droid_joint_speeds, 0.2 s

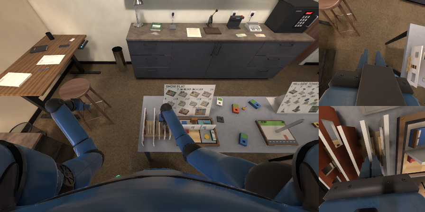R joints -22 18 68 0 -86 -158, 511 -43 88, 0 1 -100, -1 -100 -1, 7. L joints 40 17 102 21 -93 -35, 535 500 302, 54 0 -84, -1 -100 0, 24. Torso joints 797. Base. Head 0 56. Camera 101 0 951, 56 0 -83, 0 -100 0

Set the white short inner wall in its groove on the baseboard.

[0.00, -0.02, 0.13, 0.00, -0.11, 0.00, 1.00, 0.00, 0.00, 0.00, 0.00, 0.00, 0.00, 0.74, 0.000, 0.000, 0.000, 0.00, 0.00, 0.00]
